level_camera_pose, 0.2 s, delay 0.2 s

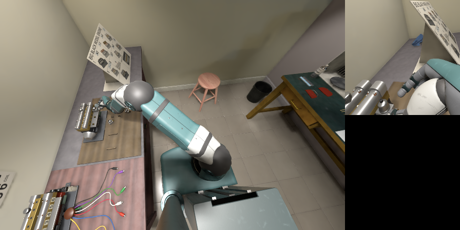R -505 669 455, -80 58 -15, -18 0 98, 15, tips 16 25 124, 16 68 126, 7 44 70. Base. Head -9 60. Camera 1709, 0 87 50, 100 0 0
R374667364420558485482500598015t500500500i500500500m500500500 B500500500 E500500

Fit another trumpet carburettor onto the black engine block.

R374666364420558486482500598015t499501500m499500503
